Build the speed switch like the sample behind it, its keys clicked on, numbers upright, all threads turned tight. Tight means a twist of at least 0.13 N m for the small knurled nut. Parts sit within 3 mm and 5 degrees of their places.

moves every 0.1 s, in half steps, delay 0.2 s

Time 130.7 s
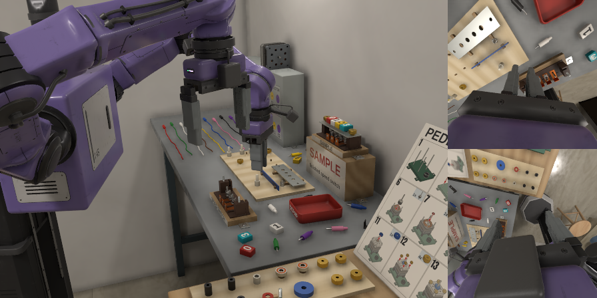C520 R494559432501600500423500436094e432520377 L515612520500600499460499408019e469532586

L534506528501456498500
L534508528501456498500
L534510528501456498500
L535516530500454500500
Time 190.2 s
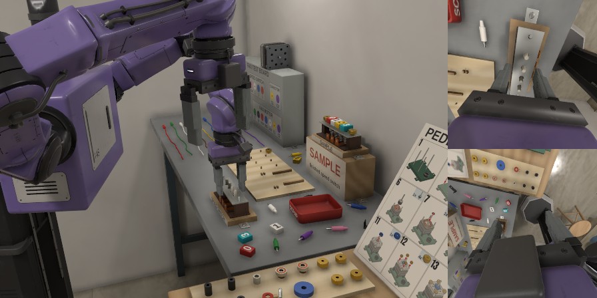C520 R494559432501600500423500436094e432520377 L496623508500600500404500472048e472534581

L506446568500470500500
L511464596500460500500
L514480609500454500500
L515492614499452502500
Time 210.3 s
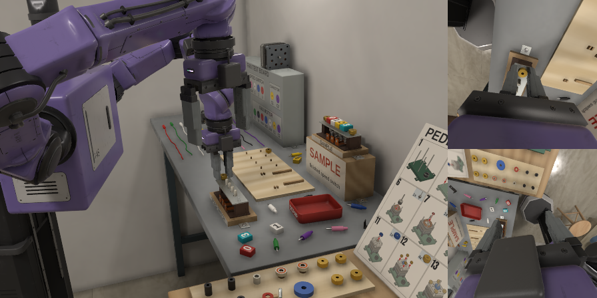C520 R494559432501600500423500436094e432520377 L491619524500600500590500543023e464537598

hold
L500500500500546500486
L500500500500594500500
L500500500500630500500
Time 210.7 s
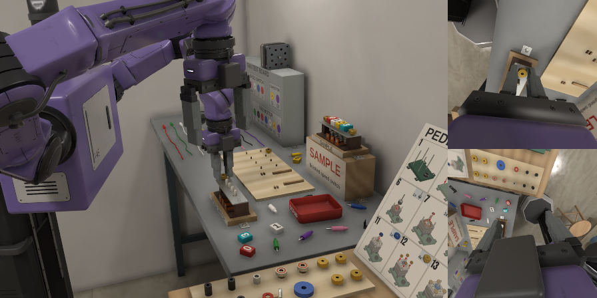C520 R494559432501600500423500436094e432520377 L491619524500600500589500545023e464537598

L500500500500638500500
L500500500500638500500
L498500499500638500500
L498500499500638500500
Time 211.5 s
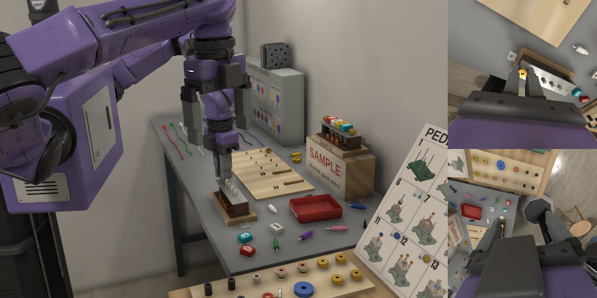C520 R494559432501600500423500436094e432520377 L491619524500600500545500411017e463534597

L498500499500638500500
L498500499500638500500
L498500499500638500500
L498500499500640500500
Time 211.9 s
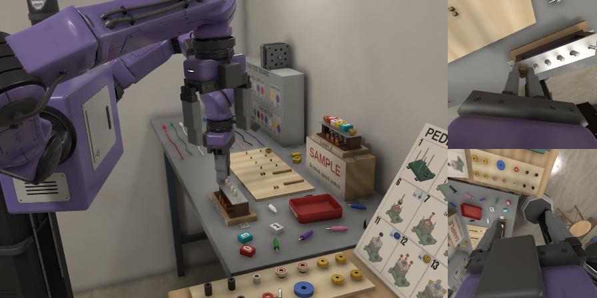C520 R494559432501600500423500436094e432520377 L491619524500600500474500404017e463533596

L498500501500640500500
L498500501500640500500
L498500501500638500500
L499500502500638500500
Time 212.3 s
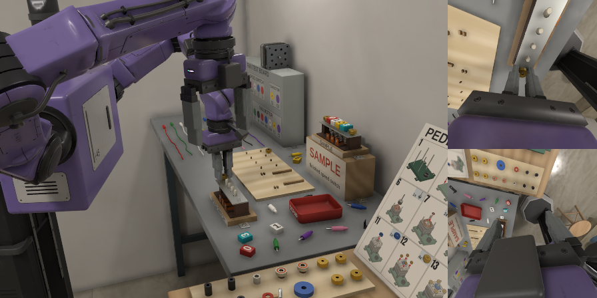C520 R494559432501600500423500436094e432520377 L491619524500600500406500465017e463531596

L499500502500638500500
L499500502500640500500
L500500500500640500500
L500500500500640500500
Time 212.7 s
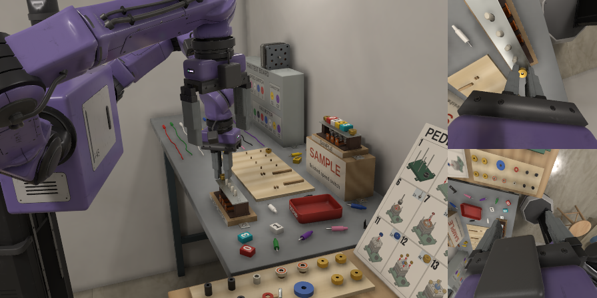C520 R494559432501600500423500436094e432520377 L491619524500600500411500545017e463531595

L500500500500638500500
L500500500500638500500
L500500500500638500500
L500500500500640500500
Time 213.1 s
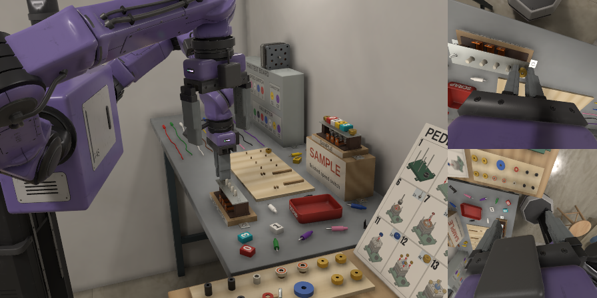C520 R494559432501600500423500436094e432520377 L491619524500600500464500593017e463530595

L500500500500632500500
L500500500500592500500
L500500500500548500500
hold
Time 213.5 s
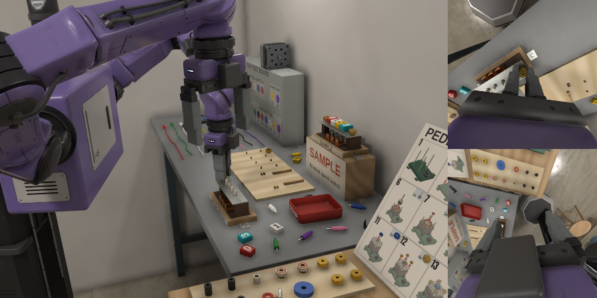C520 R494559432501600500423500436094e432520378 L491620524500600500552500585017e462529594

hold
hold
L500500500500452500510
L500500500500406500505
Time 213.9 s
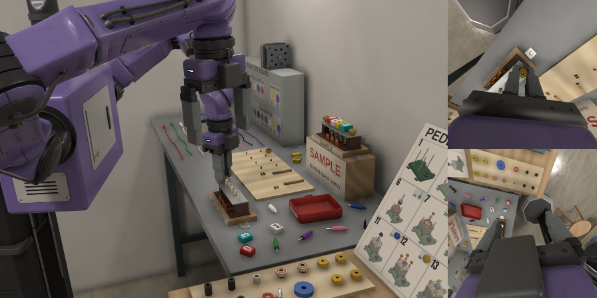C520 R494559432501600500423500436094e432520377 L491620524500600500562500578017e462529594

L500500500500370500500
L500500500500364500500
L500500500500362500500
L500500500500362500500e500498500
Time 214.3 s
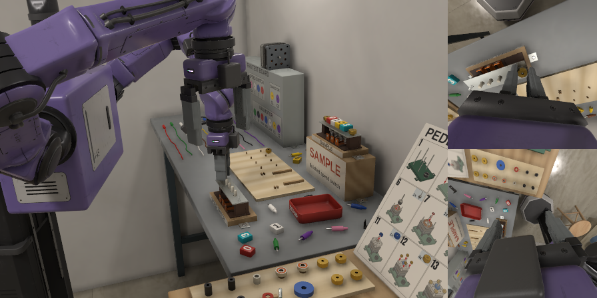C520 R494559432501600500423500436094e432520377 L491620524500600500514500599022e462529595

L500500500500360500500
L500500500500360500500
L500500500500360500500
L500498500500362500500
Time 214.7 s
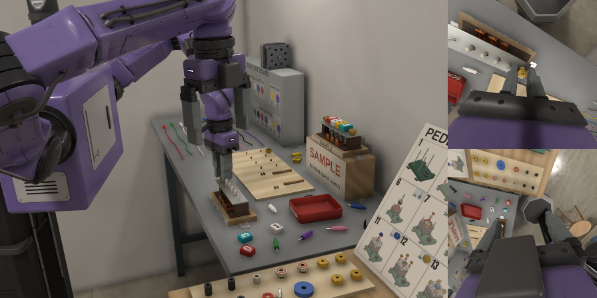C520 R494559432501600500423500436094e432520377 L491620524500600500445500583022e463530595

L500500500500362500500
L500500500500362500500
L498500499500360500500
L498500499500360500500
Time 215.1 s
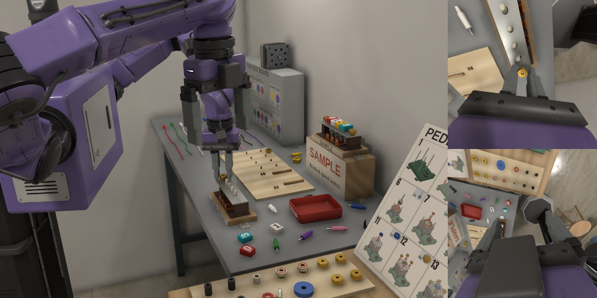C520 R494559432501600500423500436094e432520377 L491620524500600500400500504022e463530595

L500500500500362500500
L500500500500362500500
L500500500500362500500
L500500500500360500500
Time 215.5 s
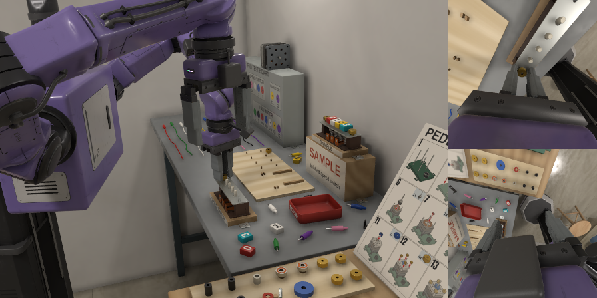C520 R494559432501600500423500436094e432520377 L491620524500600500423500436022e463532596

L500500500500360500500
L500500500500362500500
L500500500500362500500
L500500500500362500500
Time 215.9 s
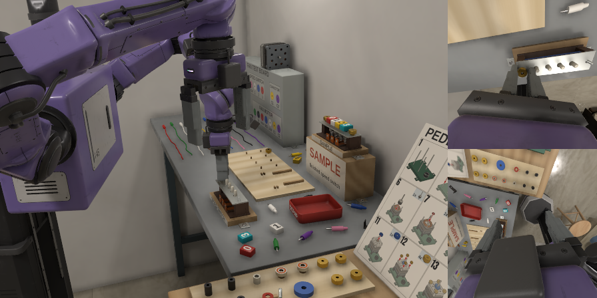C520 R494559432501600500423500436094e432520377 L491620524500600500506500400022e463533597

L500500500500360500500
L500500500500360500500
L500500500500362500500
L499500502500362500500
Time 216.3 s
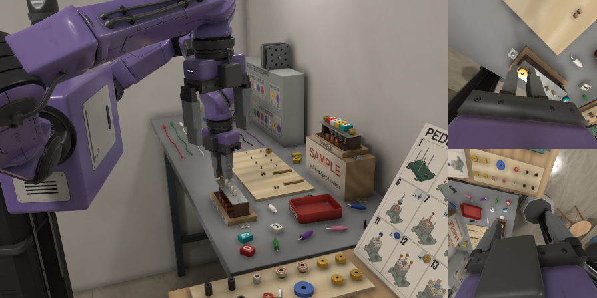C520 R494559432501600500423500436094e432520377 L491620524500600500578500438022e463535597

L499500502499362502500
L500500500499368502500
L500500500500408500500
L500498500500452500500
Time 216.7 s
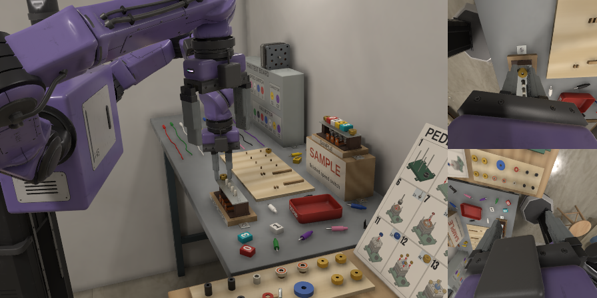C520 R494559432501600500423500436094e432520377 L491620524500600500599500516022e464537598

hold
hold
hold
L500502500500546500486
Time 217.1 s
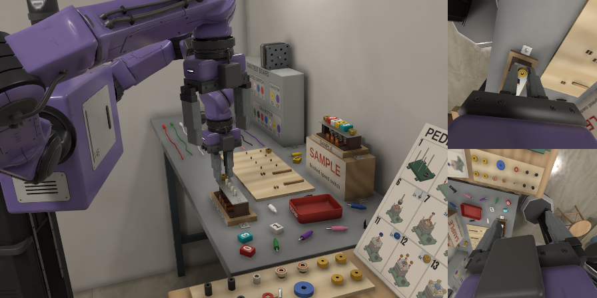C520 R494559432501600500423500436094e432520377 L491619524500600500589500545022e464538599

L498502499500594500500
L498500499500630500500
L498500499500638500500
L498500499500638500500
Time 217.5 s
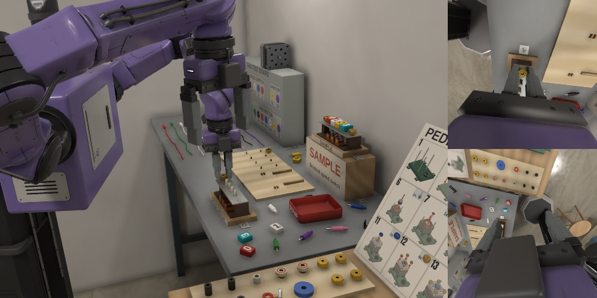C520 R494559432501600500423500436094e432520377 L491619524500600500599500515019e464537598

L498502499500638500500
L498502499501640498500
L498502499501640498500
L498502499500640500500
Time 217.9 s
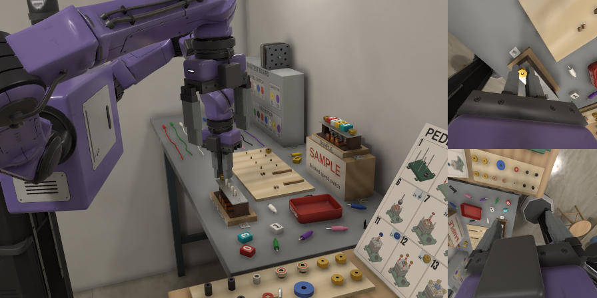C520 R494559432501600500423500436094e432520377 L491619524500600500577500437019e463535598

L498502499500638500500
L498502499500638500500
L498502499500638500500
L498502499500640500500
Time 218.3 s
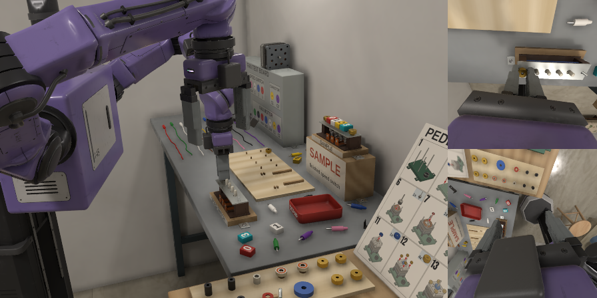C520 R494559432501600500423500436094e432520377 L491620524500600500505500400019e463533597

L498502499500640500500
L498502499500640500500
L498502499500638500500
L498502499500638500500
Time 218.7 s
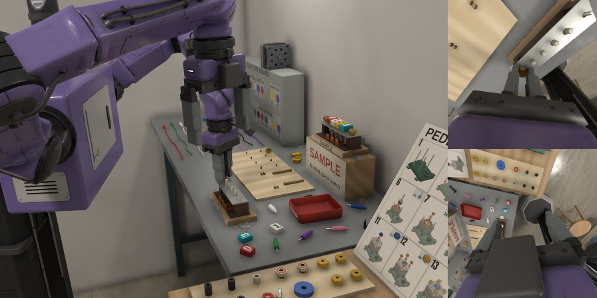C520 R494559432501600500423500436094e432520377 L491620524500600500437500423019e463532596

L498502499500638500500
L498502499501640498500
L498502499501640498500
L498502499501640498500
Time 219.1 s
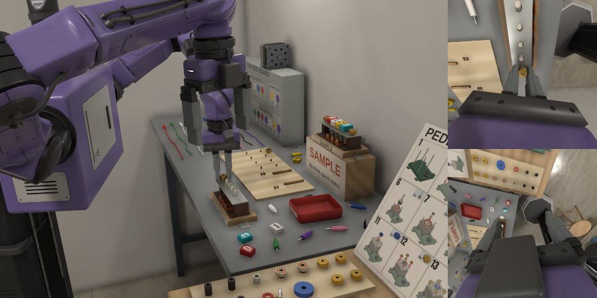C520 R494559432501600500423500436094e432520377 L491620524500600499400500495019e463531596

L500502500502638501500
L500502500502638501500
L500502500500638500500
L500502500500640500500
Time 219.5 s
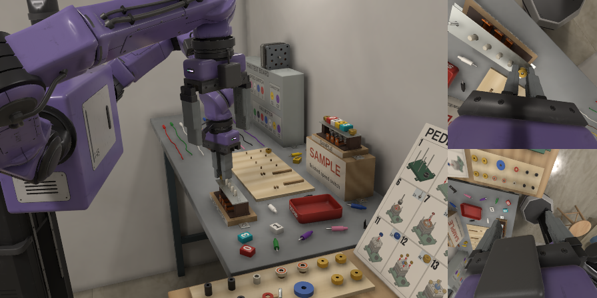C520 R494559432501600500423500436094e432520377 L491620524500600500437500578019e463530595

L500502500500640500500
L500502500500640500500
L500502500500632500500
L500502500500592500500
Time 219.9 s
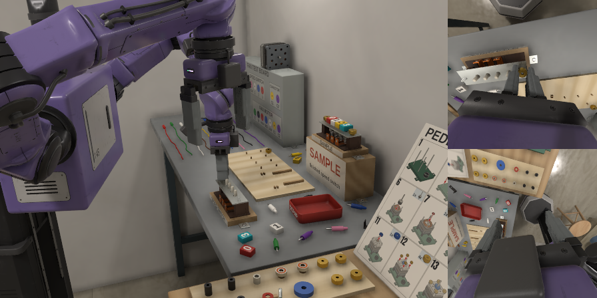C520 R494559432501600500423500436094e432520377 L491620524500600500505500600019e462529595

L500502500500548500500
hold
hold
hold
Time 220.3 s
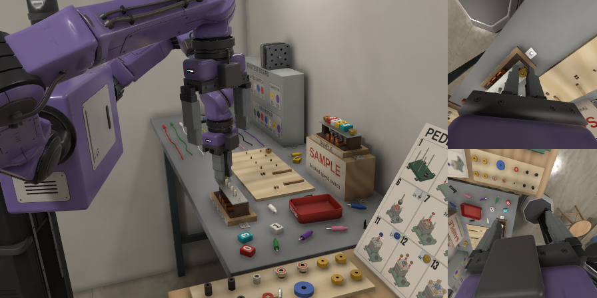C520 R493559432501600500423500436094e432520377 L491620524500600500562500578019e462529594

L500502500500452500510
L500502500500406500504
L500500500500370500500
L500500500500362500500
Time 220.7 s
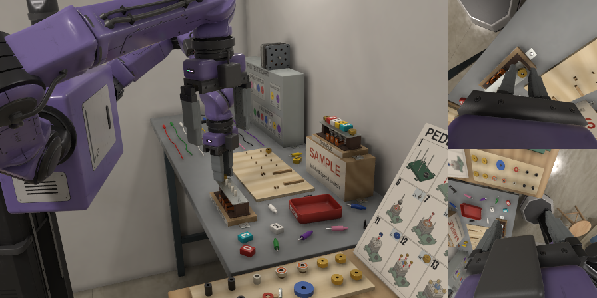C520 R494559432501600500423500436094e432520377 L491620524500600500552500585029e462529594

L500500500500360500500
L500500500500360500500e501498498
L500500500500362500500
L500500500500362500500
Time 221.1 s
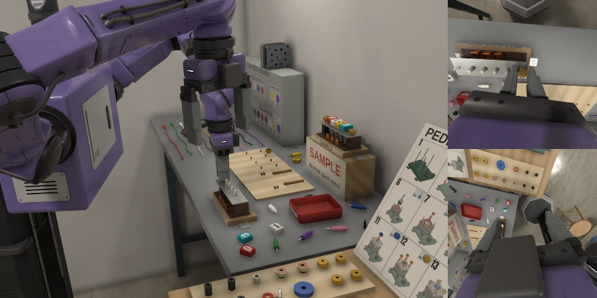C520 R494559432501600500423500436094e432520377 L491620524500600500472500596023e463530595

L500500500500362500500
L500500500500360500500
L500500500500360500500
L498500499500360500500
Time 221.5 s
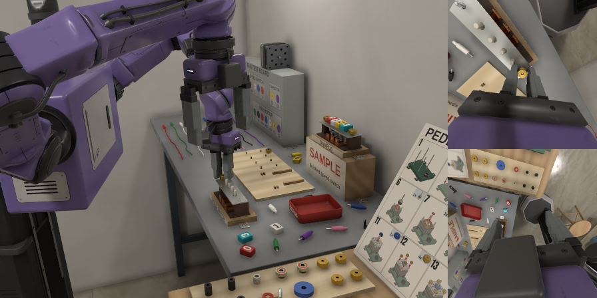C520 R494559432501600500423500436094e432520377 L491620524500600500410500544023e463530595

L498500499500362500500
L500500500500362500500
L500500500500362500500
L500500500500362500500
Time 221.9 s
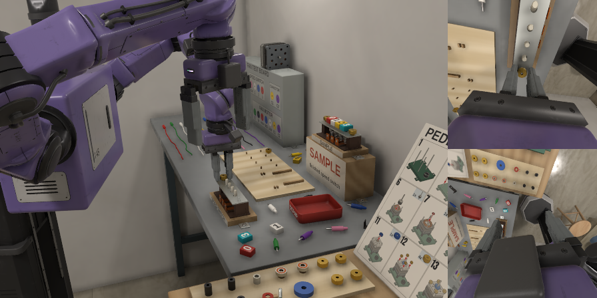C520 R494559432501600500423500436094e432520377 L491620524500600500407500463023e463531595

L500500500500362500500
L500500500500360500500
L500498500500360500500
L500498500500360500500
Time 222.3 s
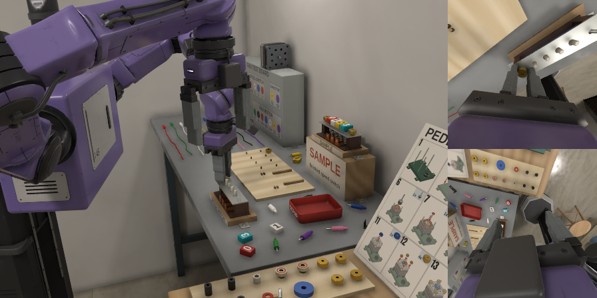C520 R494559432501600500423500436094e432520377 L491620524500600500455500411023e463532596

L500500500500362500500
L500500500500362500500
L500500500500362500500
L500500500500362500500
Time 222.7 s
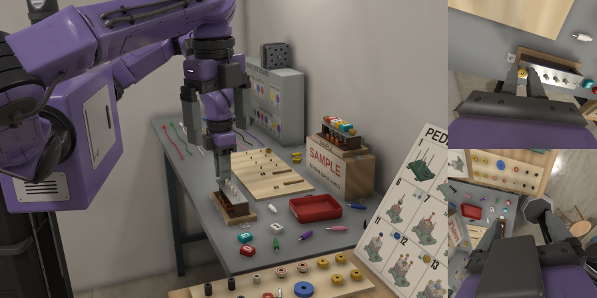C520 R494559432501600500423500436094e432520377 L491620524500600500546500411023e463534597

L500500500500360500500
L500500500500360500500
L498500499500360500500
L500500500500370500500
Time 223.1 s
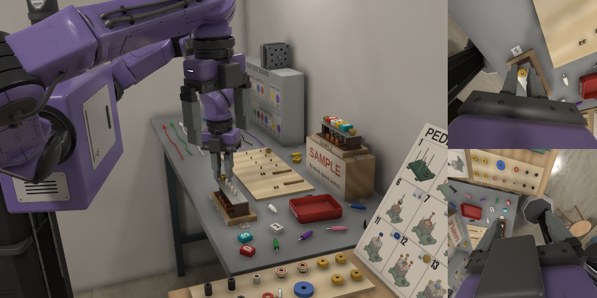C520 R494559432501600500423500436094e432520377 L491620524500600500597500475023e464536598

L500500500500408500500
hold
hold
L500500500500498500500
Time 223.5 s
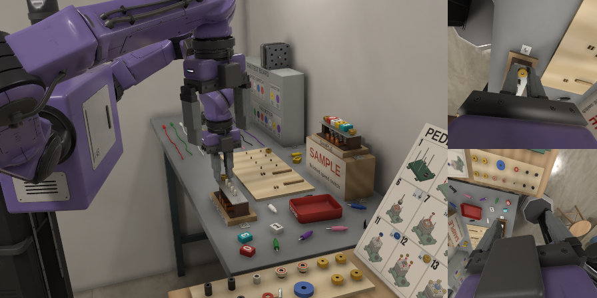C520 R494559432501600500423500436094e432520377 L491620524500600500590500543023e464537598

hold
hold
L499500502500546500486
L499500502500594500500
L499498502500630500500
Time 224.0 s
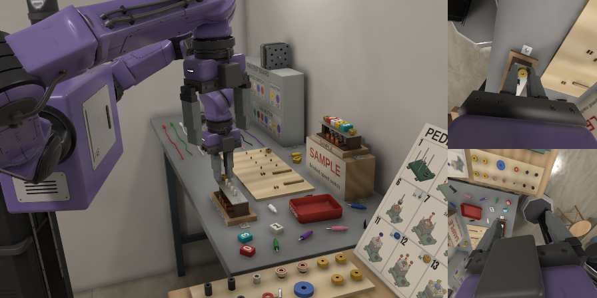C520 R494559432501600500423500436094e432520377 L491620524500600500589500545023e464538598

L499498502500638500500
L499498502500638500500
L499498502500638500500
L499498502500638500500
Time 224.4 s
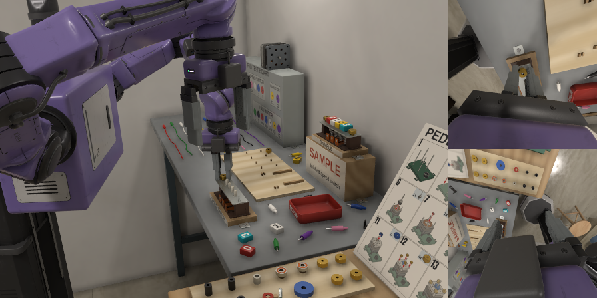C520 R494559432501600500423500436094e432520377 L491620524500600500599500483018e464536598

L499498502501640498500
L499498502501640498500
L499498502501640498500
L499498502500638500500
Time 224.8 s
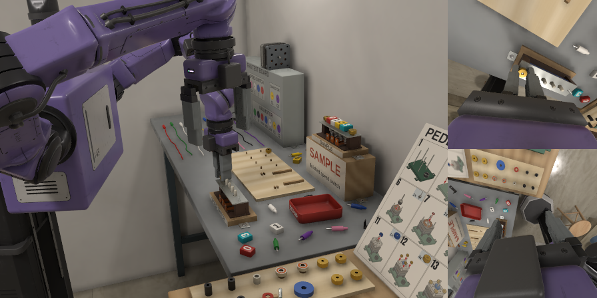C520 R494559432501600500423500436094e432520377 L491620524500600500545500411018e463535597

L500498500500638500500
L500498500500638500500
L500498500501640498500
L500498500501640498500
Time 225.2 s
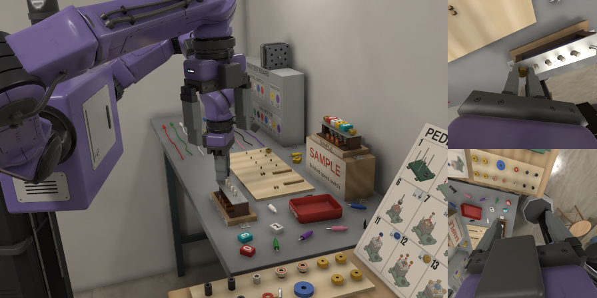C520 R494559432501600500423500436094e432520377 L491620524500600500464500407018e463533597

L500498500501640498500
L500498500500638500500
L500498500500638500500
L500498500500638500500
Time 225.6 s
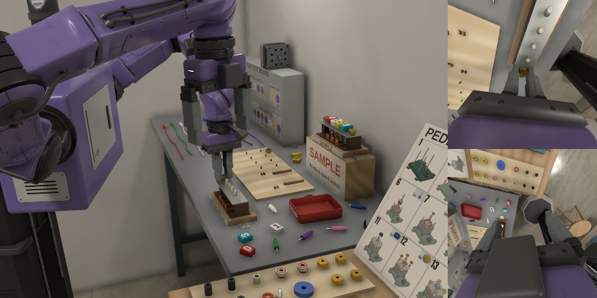C520 R494559432501600500423500436094e432520377 L491620524500600500406500465018e463532596

L500498500500640500500
L500498500500640500500
L498498499501640498500
L498498499501640498500
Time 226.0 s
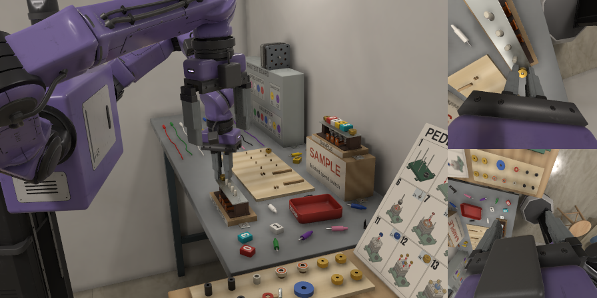C520 R494559432501600500423500436094e432520377 L491620524500600500411500545018e463531595

L498498501500640500500
L499498502500640500500
L499498502500632500500
L500498500500594500500
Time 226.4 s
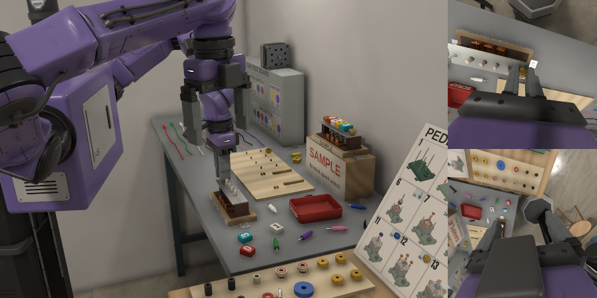C520 R494559432501600500423500436094e432520377 L491620524500600500473500596018e463530595

L500500500500550500500
hold
L500500500
hold
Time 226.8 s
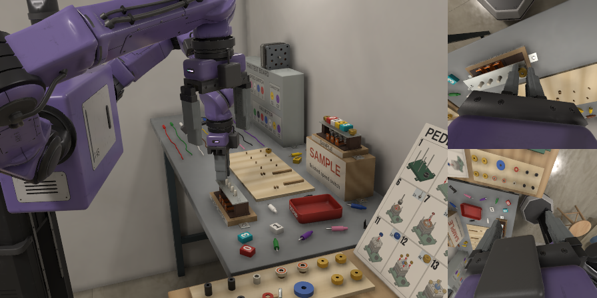C520 R494559432501600500423500436094e432520377 L491620524500600500524500597019e462529595

L500500500500500500510
L500500500500500500505
L500500500
hold
L500496500
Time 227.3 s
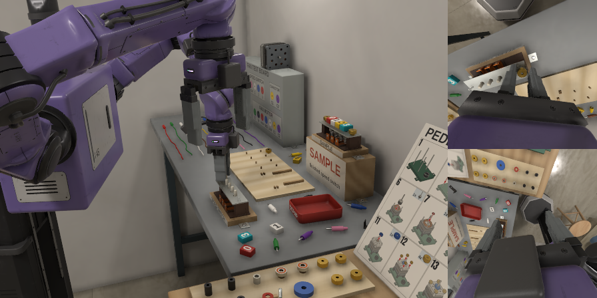C520 R494559432501600500423500436094e432520377 L491620524500600500525500597024e462529595

L500482500
L500466500500494500500
L500468500500454500500
L498478501500410500500
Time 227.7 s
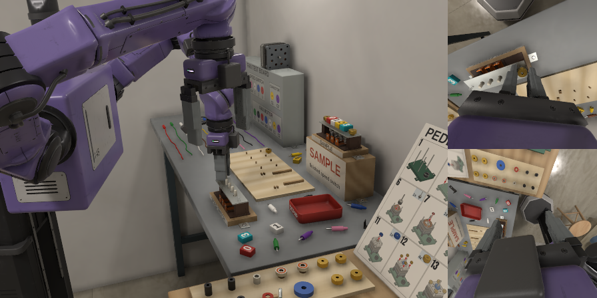C520 R494559432501600500423500436094e432520377 L491619524500600500525500597024e462529595

L500490500500376500500
L500494500500364500500
L500496500500362500500e497492497
L501494504500366500500
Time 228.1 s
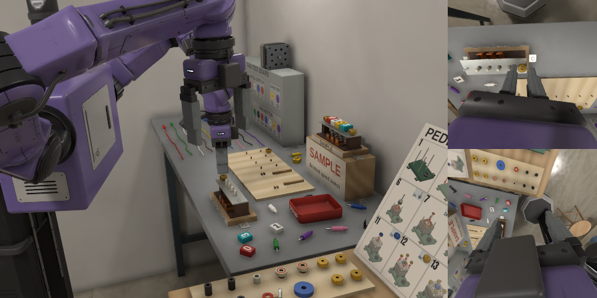C520 R493559432501600500423500436094e432520377 L491615524500600500483501599024e460527596

L512490524500400500500
L526486551499434502500
L543486584499458502500
L553492608500462500500
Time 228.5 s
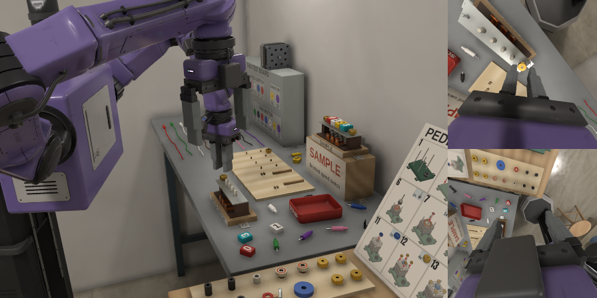C520 R494559432501600500423500436094e432520377 L491613525500600500419500558024e460527596

L560496622500460500500
L563498627500458500500
L563500627502458501500
L563500627502458501500
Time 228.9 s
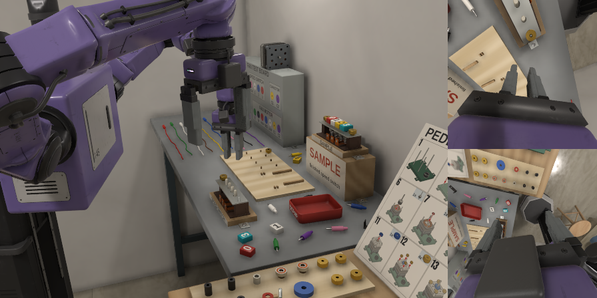C520 R494559432501600500423500436094e432520377 L499612541500600499406500535024e452529605

L565500628502458499500
L565500628502458499500
L565502628502458499500
L563506625502458501500
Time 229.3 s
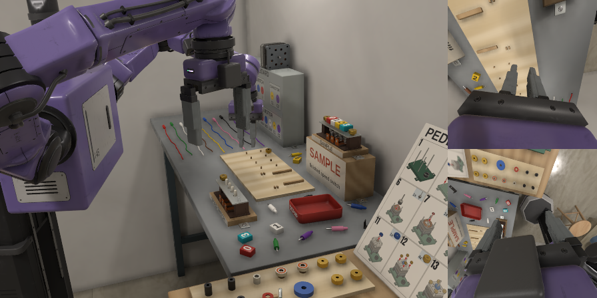C520 R494559432501600500423500436094e432520377 L510612563500600499401500510024e446533612

L562520623500460500500
L558534615502462501500
L546550589502472499500
L530556556502482499500
